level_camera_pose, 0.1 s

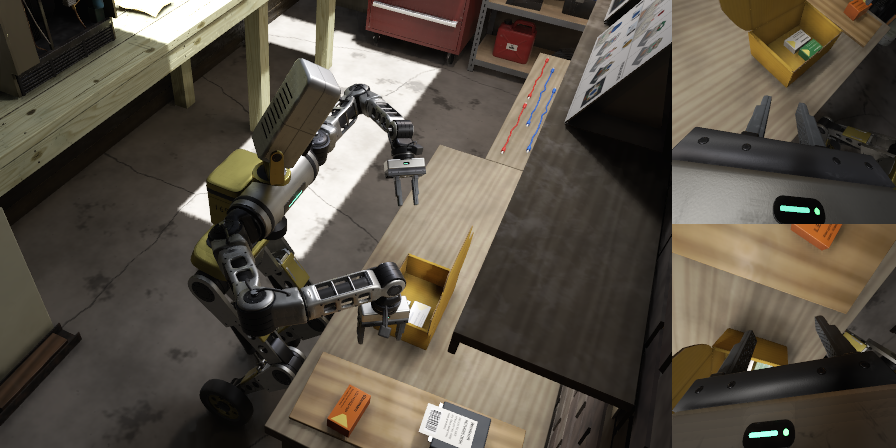R 169 1233 889, 0 100 0, -99 0 -15, 82. L 269 1190 1332, 12 64 -76, -99 0 -16, 35. Base. Camera 1347, 4 70 72, 100 -5 0
R542808472500600500401500485082 L567797583512564424401500484035 B500500500

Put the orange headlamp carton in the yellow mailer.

R537808461500600500401500513082
